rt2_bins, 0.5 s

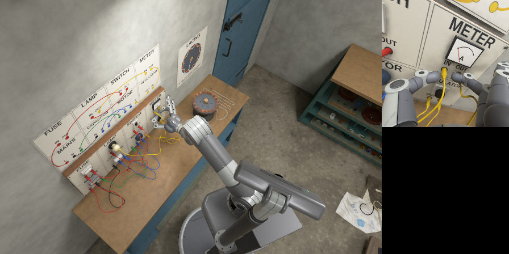R 748 202 1096, 88 45 -15, 48 -81 34, 24, tips 0 -24 158, 30 119 162, 0 23 160, -30 124 158. Base. Camera -119 443 2381, 47 -26 -85, -38 -92 7

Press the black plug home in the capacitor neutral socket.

0 81 100 139 128 130 128 217 128 128 128 128 126 130 128 128 128 128 128 128 128 128 128
